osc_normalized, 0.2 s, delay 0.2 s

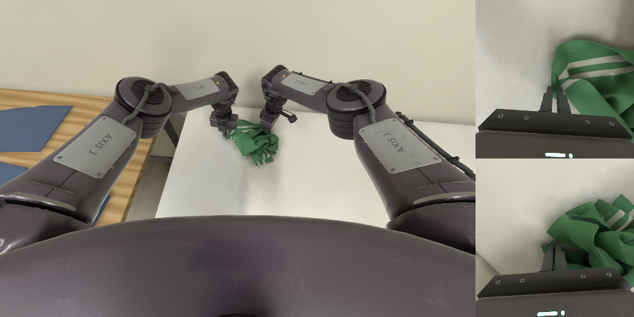R 617 -138 817, 0 0 -100, -85 52 0, 3. L 601 53 814, 1 -3 -100, -20 -98 3, 8. Base. Head 0 62. Camera 122 0 1482, 47 0 -88, 0 -100 0

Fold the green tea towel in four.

[0.004, -0.005, -0.003, 0.000, 0.000, 0.000, 1.00, 0.003, -0.010, -0.006, 0.000, 0.000, 0.000, 0.91, 0.000, 0.000, 0.000, 0.000, 0.000]
